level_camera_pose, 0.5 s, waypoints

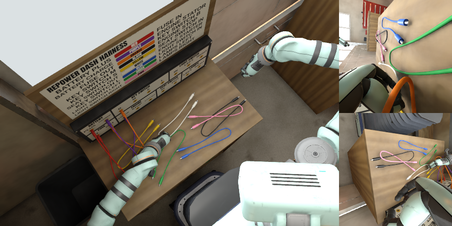R 292 910 489, -9 76 64, -55 50 -67, 10, tips 14 23 90, 14 56 91, 6 36 62. L -47 1066 246, -28 82 50, -87 0 -49, 0, tips 14 -32 91, 16 -43 92, 6 -37 53. Base. Camera 1075, 0 95 31, 100 0 0
R573727372491576564445550433010t500500500i500500500m500500500 L488766311472582550413500451000t500500500i500500500m500500500 B500500500

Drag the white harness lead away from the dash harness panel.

R573727372491576564445550433011 L488766311472582550413500451027t500527514i496467514m500500507
